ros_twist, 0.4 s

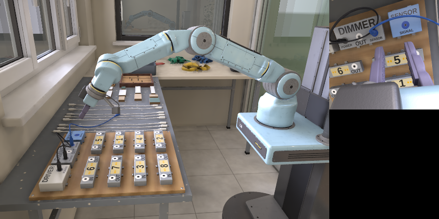R 838 109 142, 53 -4 -85, -5 -100 1, 29. Camera 641 968 500, -10 -92 -37, -99 10 2

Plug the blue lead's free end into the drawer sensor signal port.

twist: {linear: {x: -0.058, y: -0.142, z: 0.000}, angular: {x: -0.08, y: 0.73, z: 0.70}}
gripper: {position: 0.029}
